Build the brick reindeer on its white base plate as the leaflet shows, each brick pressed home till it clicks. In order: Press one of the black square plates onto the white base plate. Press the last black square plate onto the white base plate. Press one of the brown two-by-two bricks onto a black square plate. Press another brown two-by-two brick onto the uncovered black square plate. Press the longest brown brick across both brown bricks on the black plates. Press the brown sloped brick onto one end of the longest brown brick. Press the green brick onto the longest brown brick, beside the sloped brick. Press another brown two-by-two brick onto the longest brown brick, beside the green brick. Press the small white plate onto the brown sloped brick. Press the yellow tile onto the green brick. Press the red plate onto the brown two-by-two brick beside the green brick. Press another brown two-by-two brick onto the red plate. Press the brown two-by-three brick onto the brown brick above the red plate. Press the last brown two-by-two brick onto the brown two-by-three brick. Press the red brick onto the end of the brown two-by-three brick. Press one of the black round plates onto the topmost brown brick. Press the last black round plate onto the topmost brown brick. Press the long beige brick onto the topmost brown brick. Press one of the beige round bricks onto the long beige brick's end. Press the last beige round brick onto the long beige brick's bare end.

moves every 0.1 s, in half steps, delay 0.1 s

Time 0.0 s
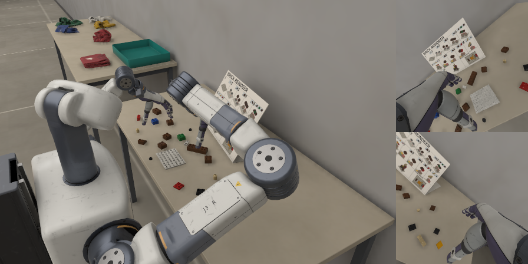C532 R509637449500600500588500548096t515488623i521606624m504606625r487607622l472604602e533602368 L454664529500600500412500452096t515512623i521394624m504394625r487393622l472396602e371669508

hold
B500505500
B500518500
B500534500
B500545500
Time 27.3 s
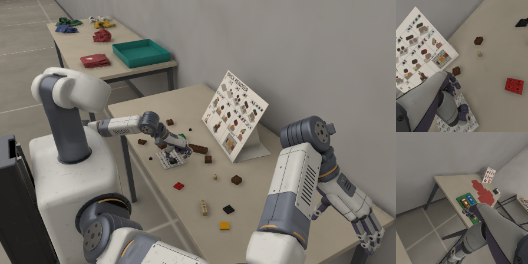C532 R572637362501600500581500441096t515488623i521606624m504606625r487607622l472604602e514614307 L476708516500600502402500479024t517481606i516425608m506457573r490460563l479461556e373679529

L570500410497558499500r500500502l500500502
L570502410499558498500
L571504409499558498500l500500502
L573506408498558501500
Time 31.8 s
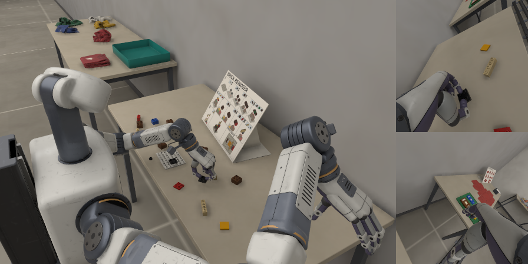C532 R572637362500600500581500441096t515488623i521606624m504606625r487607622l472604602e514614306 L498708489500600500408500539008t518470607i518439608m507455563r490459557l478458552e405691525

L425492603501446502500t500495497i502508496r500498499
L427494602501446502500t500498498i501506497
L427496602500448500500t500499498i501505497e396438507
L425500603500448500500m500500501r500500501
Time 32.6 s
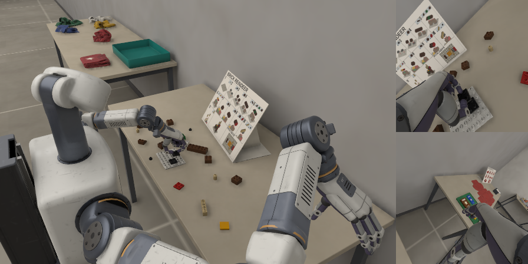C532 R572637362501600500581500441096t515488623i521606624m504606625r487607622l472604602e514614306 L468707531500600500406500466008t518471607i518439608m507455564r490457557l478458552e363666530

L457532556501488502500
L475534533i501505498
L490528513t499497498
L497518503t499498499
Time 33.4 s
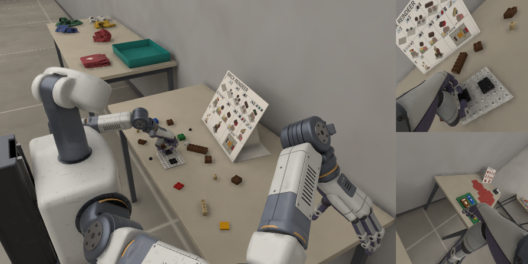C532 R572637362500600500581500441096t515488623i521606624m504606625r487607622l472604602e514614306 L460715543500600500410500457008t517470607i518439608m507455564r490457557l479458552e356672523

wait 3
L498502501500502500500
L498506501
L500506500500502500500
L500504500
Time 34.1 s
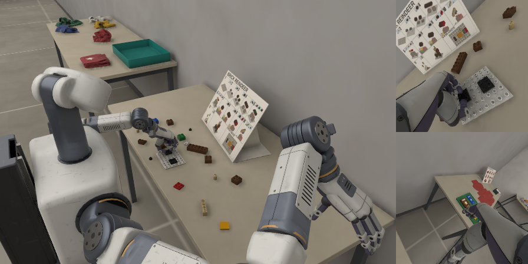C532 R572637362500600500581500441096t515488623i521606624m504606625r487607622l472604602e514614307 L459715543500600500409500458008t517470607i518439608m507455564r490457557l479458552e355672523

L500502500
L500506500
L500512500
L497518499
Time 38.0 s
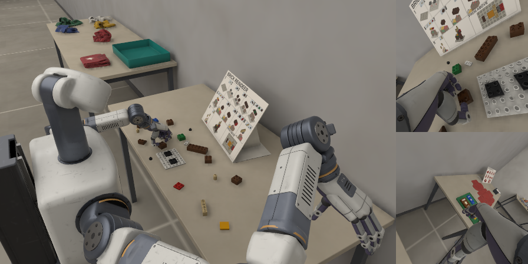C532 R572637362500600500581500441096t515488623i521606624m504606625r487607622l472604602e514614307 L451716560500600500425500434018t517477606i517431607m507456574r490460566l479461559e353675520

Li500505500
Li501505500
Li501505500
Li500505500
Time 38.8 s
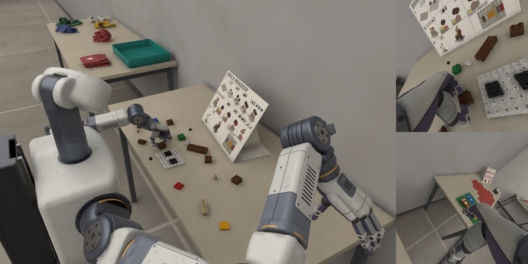C532 R572637362500600500581500441096t515488623i521606624m504606625r487607622l472604602e514614307 L451715560500600500425500434016t516481606i518443608m507456574r490460566l479461559e353675520

Li501505500
Lt500499500i500501499
Lt501495500i501503498m500500498r500500498l500500499
Lt501496500i500501500m499500500r499500500l500500501
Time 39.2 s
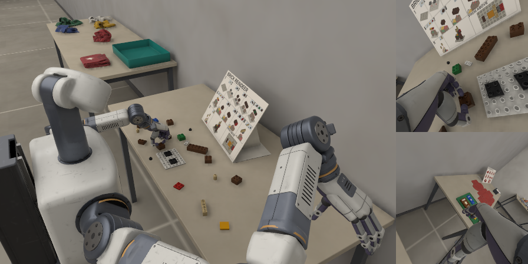C532 R572637362500600500581500441096t515488623i521606624m504606625r487607622l472604602e514614307 L451715560500600500425500434013t516481606i519448608m507456574r490460566l479461559e353675520

Lt501500500i500500501
Lt500496498i501506497m499500500r500499500l501500500
Lt500490496i502511493m500500497r500500497l501500497
L500494500t501485495i503515490
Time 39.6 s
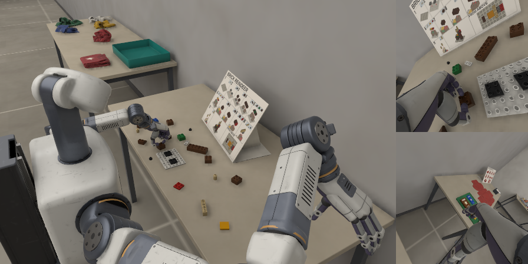C532 R572637362500600500581500441096t515488623i521606624m504606625r487607622l472604602e514614307 L451715560500600500425500434012t517479607i519447608m506456574r490460566l479461560e353675520

L501486497i503516489m501500497r500500497
L508472488500502500500m500500497r500500497l501500498
L515460469500508500500i504518486m500500497l501500498
L529460441500516500500t501490491m500500497r500500497l500500498
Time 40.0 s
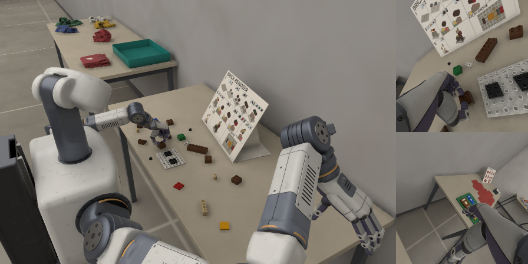C532 R572637362500600500581500441096t515488623i521606624m504606625r487607622l472604602e514614307 L452712559500600500424500435009t517474610i519444610m506456570r490460562l479461556e353674521

L540470419500522500500m500500497r500500497l500500498
L546480407500526500500
L547490405500526500500t500490491m500500497r500499497l500499498
L543500413500522500500
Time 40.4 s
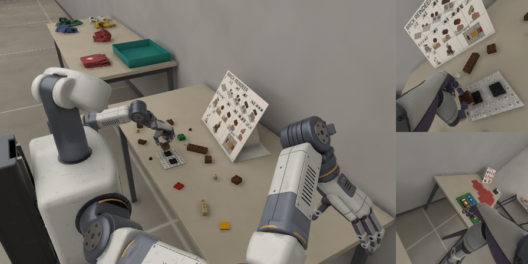C532 R572637362500600500581500441096t515488623i521606624m504606625r487607622l472604602e514614307 L459706544500600500416500446008t517474610i518444610m506456566r490460559l479461554e356670525

L535508430500516500500
L522518455497510499500m500499498r500499499l500499499
L512522477
L505520491
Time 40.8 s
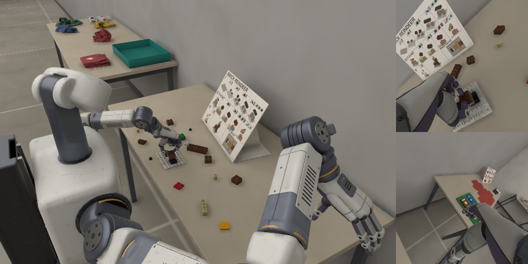C532 R572637362500600500581500441096t515488623i521606624m504606625r487607622l472604602e514614307 L466707529500600501410500457008t517474610i518444610m506456564r490459557l478459552e362667529

L502510499t500490490r499499499l500499499
hold
L500502500
hold
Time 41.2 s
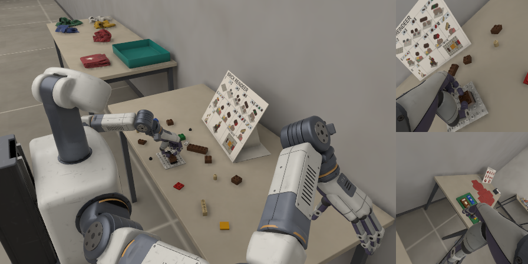C532 R572637362500600500581500441096t515488623i521606624m504606625r487607622l472604602e514614307 L467710528500600500410500457009t517474610i518444610m506455562r490458556l478458551e362669528

hold
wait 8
L501498502499498503500
L503498503498498505500t499490490i504518487r500499500
L505498502496498506500
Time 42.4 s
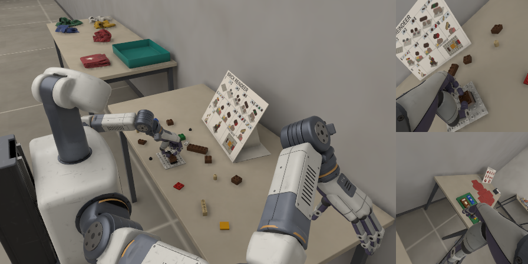C532 R572637362500600500581500441096t515488623i521606624m504606625r487607622l472604602e514614307 L467710528499600499410499456009t517474610i518444610m506455562r490458556l478458551e362670528

L505498502496498506500
L503498503496500506500
L502498504497500503500
hold
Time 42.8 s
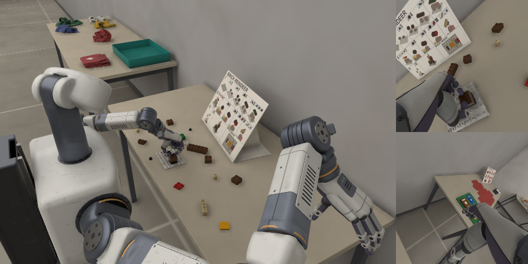C532 R572637362500600500581500441096t515488623i521606624m504606625r487607622l472604602e514614307 L468709529495600496410494456009t517474610i518444610m506455562r490457556l478458551e366671530

hold
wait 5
L499502498501498497500
hold
L499504498501498497500
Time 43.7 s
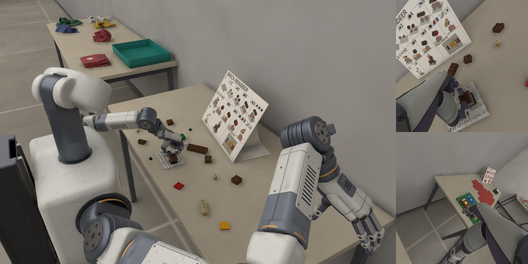C532 R572637362500600500581500441096t515488623i521606624m504606625r487607622l472604602e514614307 L467710529496600496411495455009t517474610i518444610m506455562r490457556l478458551e366671530

hold
L500504500
L500506500
L500512500t498490490
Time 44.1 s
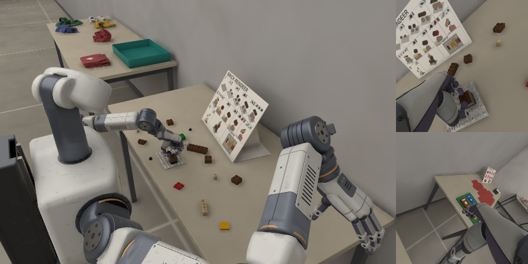C532 R572637362500600500581500441096t515488623i521606624m504606625r487607622l472604602e514614307 L467710529497600497411496454009t517474610i518444610m506455562r490457556l478458551e365671529

L500518500
L497524499
L497528499e497500497
Lt501489492e497502497
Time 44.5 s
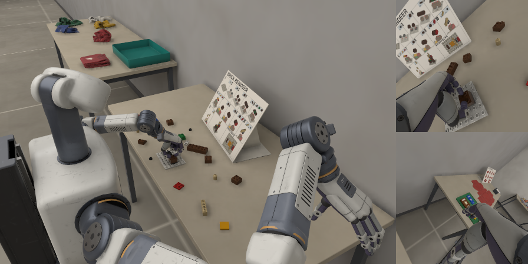C532 R571637362501600500581500441096t515488623i521606624m504606625r487607622l472604602e514614307 L467712528497600497411496454009t516473609i518443610m506455562r490457556l478458551e365672529

L498522501499500503500
hold
hold
hold
L500512500t501494497i502510495
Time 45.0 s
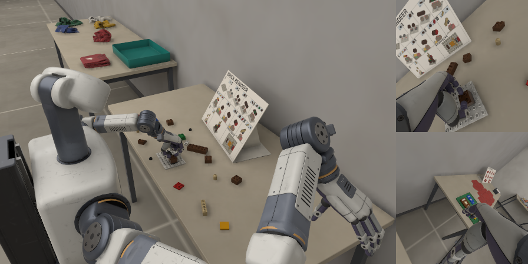C532 R571637362501600500581500441096t515488623i521606624m504606625r487607622l472604602e514614306 L467712529497600497411496454009t516473609i518443609m506455562r490457556l478458551e365671529

L500502500t499500500i500501500
L500498500t500503500i500498500
L500496500t499506501i499496500
L500488500t499510500i498484499m500501503r500501502l500501501
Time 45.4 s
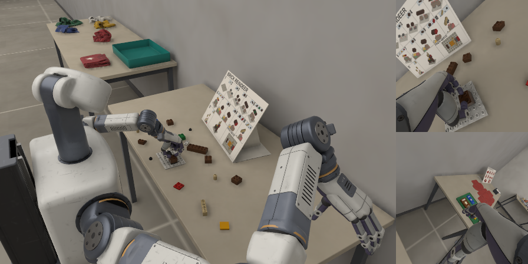C532 R572637362500600500581500441096t515488623i521606624m504606625r487607622l472604602e514614306 L467712529496600497411495454011t516475609i518442609m506455562r490457556l478458551e365671529

L499480503t498509498i498483498m500501507r501503503l501502505
L495474524500498500500t500503497m500501509r500502506l500501503
L489474549500494500500t501499497i500495499r500501504l501502506
L482482578502488499500i500499500m500500505r500500503
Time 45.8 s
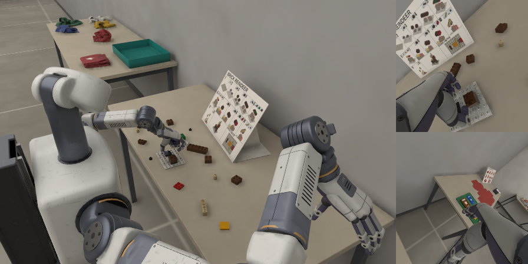C532 R572637362500600500581500441096t515488623i521606624m504606625r487607622l472604602e514614306 L467707532496600497412495454027t515483608i516425608m506457570r490460560l478460554e365668530

L476492598503482497500t501498499r500500502
L474500608503480497500m500500502r500500502l500500502
L473504612503480497500r500500502
L473508612504480498500r500500502
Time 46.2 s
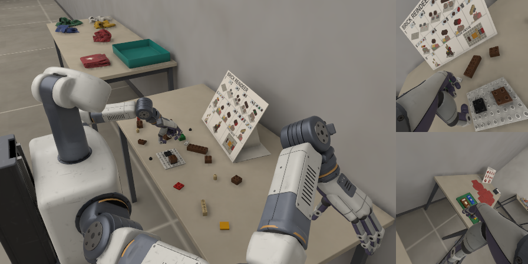C532 R572637362500600500581500441096t515488623i521606624m504606625r487607622l472604602e514614306 L462706552498600498418497443025t517481606i517425608m506457574r490460563l478461558e360663530

L474512608504482498500r500500502l501500501
L477514596504486498500r500500502
L482518578502488499500
L487522554
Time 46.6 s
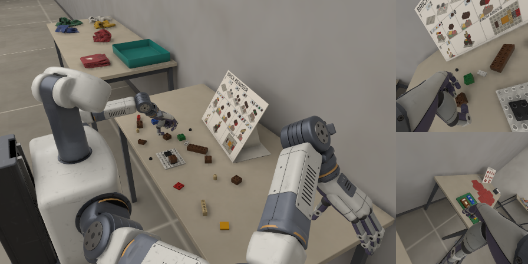C532 R572637362500600500581500441096t515488623i521606624m504606625r487607622l472604602e514614306 L457708573500600499425500434024t517480606i517425608m506457574r490460566l479461560e360664529

L492522532
L497518512
L500512504
L500506500
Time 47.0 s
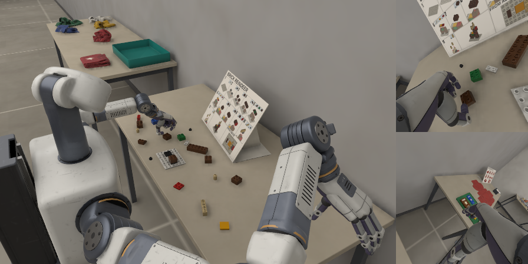C532 R572637362500600500581500441096t515488623i521606624m504606625r487607622l472604602e514614306 L455712579500600499426499432024t517480606i517425608m506457574r490460566l479461560e361665530

L500502500502500499500
hold
hold
L500510500t500496500i500505500
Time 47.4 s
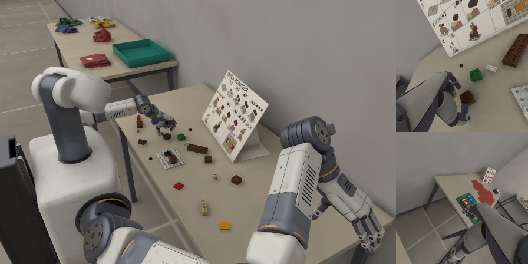C532 R572637362500600500581500441096t515488623i521606624m504606625r487607622l472604602e514614307 L455713579500600500426500432024t517480606i517425608m506457574r490460566l479461560e361665529

L502518499
L502516499i500505500
L500508500i500505500
Lt501498500i501505500
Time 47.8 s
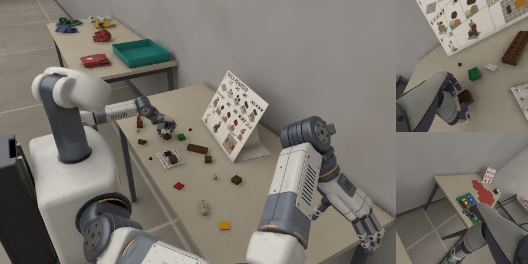C532 R572637362500600500581500441096t515488623i521606624m504606625r487607622l472604602e514614306 L455715579500600500427500432018t517477606i517430608m506457574r490460566l479461560e362667529

Lt501498500i501505500
Lt501497500i501505500
Lt500497500i500505500
Lt500497500i500505500
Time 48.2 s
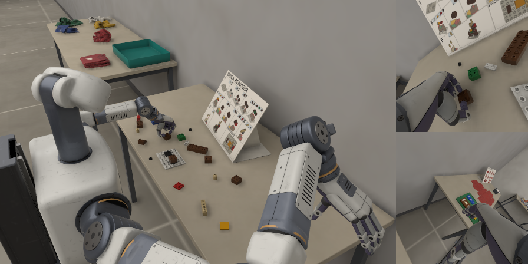C532 R572637362500600500581500441096t515488623i521606624m504606625r487607622l472604602e514614306 L455716579500600500427500432012t518474606i518436608m506457574r490460566l479461560e361667529

Lt500496500i500505500
Lt500496500i501505500
Lt500500499i500501499
Lt500497498i501504497m500500499r500500499l500500499
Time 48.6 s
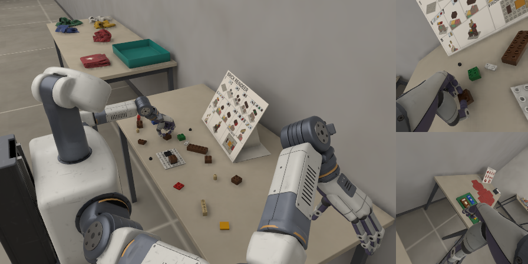C532 R572637362500600500581500441096t515488623i521606624m504606625r487607622l472604602e514614306 L455715579500600500427500432008t517471607i518440609m506457574r490460566l479461560e361667529

Lt500494497i501507496m500500497r500500497l500500497
Lt501492497i502509496
Lt500495498i501507497m500500497r500500497l501500497
L500500500t500498498i501505498m500500497r500500497l501499497
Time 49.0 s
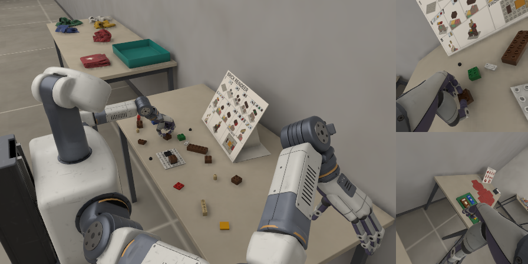C532 R572637362500600500581500441096t515488623i521606624m504606625r487607622l472604602e514614306 L455715579500600500426500432007t518470607i518439609m506457571r490460563l479461557e361667529

L501494497m500500497
L501488493m500500497r500500497l500500498
L503480477500504500500i501505497m500500497r500499497l500500498
L505474456500508500500
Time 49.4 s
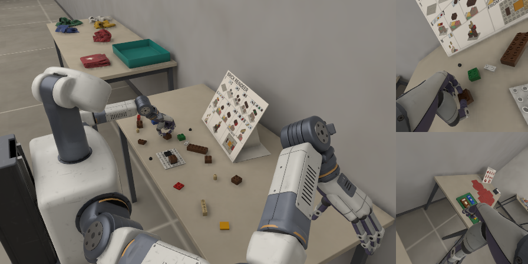C532 R572637362500600500581500441096t515488623i521606624m504606625r487607622l472604602e514614306 L456714578500600500426500432007t518470607i518439609m506457568r490460560l479460554e361666529

L509470431500518500500
L510472410500524500500m500499498r499499499l500499499
L512476398500528500500
L511482397500528500500r500499499
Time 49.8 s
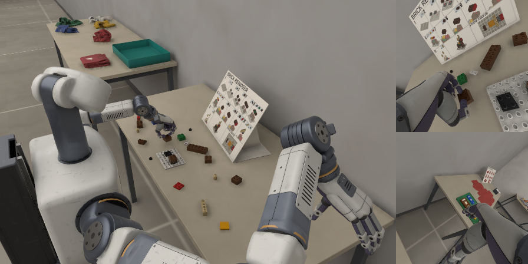C532 R572637362500600500581500441096t515488623i521606624m504606625r487607622l472604602e514614306 L457708563500600500418501443008t518470607i518439608m506456565r490459558l479460553e358665528

L511490407498524501500t500497498i501506497r500499499l500499499
L511500425498518501500i501507497m500500499
L506512449i501506497r500499499
L503520472t500499498i501505497
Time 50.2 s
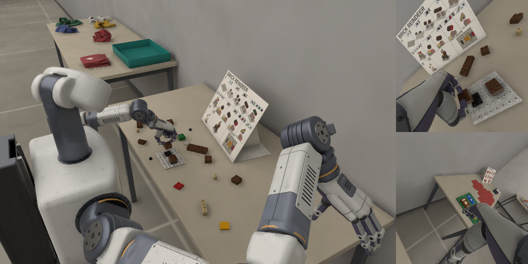C532 R572637362500600500581500441096t515488623i521606624m504606625r487607622l472604602e514614306 L460707545500600500410500456008t518470607i518439609m506455564r490458557l478458552e356667525

L501518488
L501512497
Lm500500501
hold
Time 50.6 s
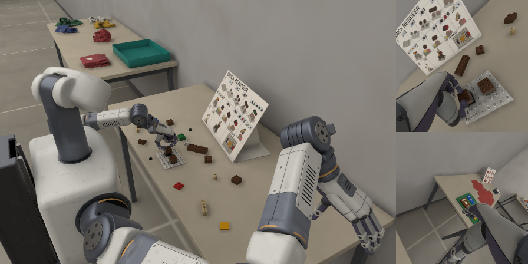C532 R572637362500600500581500441096t515488623i521606624m504606625r487607622l472604602e514614307 L460710542500600500410500456008t518471607i518439608m506456564r490457557l478458552e355669525

hold
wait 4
L500504500500506500500
L501506502500510500500
L501506502
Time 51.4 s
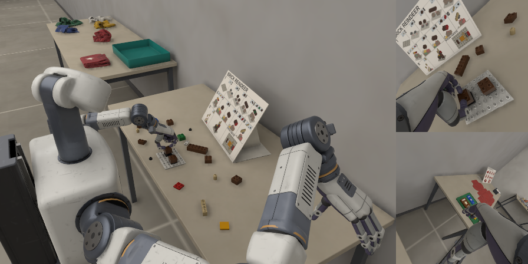C532 R572637362500600500581500441096t515488623i521606624m504606625r487607622l472604602e514614306 L460710542500600500409500458008t518471607i518439608m506456564r490457557l478458552e355669525

L500504500
L500504500
L500506500
L500512500
